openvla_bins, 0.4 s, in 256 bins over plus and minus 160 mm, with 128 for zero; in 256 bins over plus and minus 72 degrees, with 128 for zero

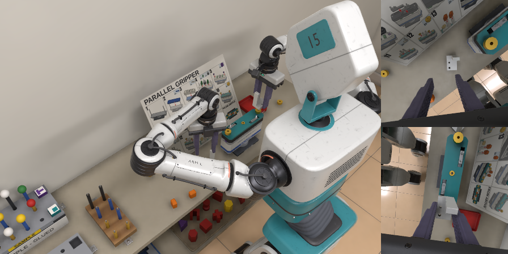R 275 -98 1483, 0 67 74, -67 -55 50, 34. L 54 84 1395, 0 67 74, 98 -14 12, 51. Base. Camera 2070, 0 -67 -74

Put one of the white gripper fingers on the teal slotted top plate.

128 131 131 128 128 127 0 128 128 128 128 128 128 101 128 128 128
